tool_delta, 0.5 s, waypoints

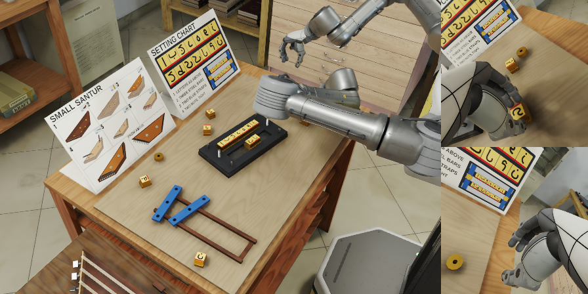R 266 881 1374, 0 100 0, -68 0 73, 40, tips 14 23 134, 26 79 135, 7 79 135, -11 43 71. L 306 981 1164, 0 100 -1, 81 -1 -58, 29, tips 15 -28 134, 26 -73 135, 7 -74 135, -11 -44 72. Base. Camera 1843, 0 70 72, 100 0 0

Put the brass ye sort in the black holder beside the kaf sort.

R500500500500500500501t500500500i500500500m500499500r500500500 L500500503500500500494t501493499i500502500m500504499r500500498 B500500500
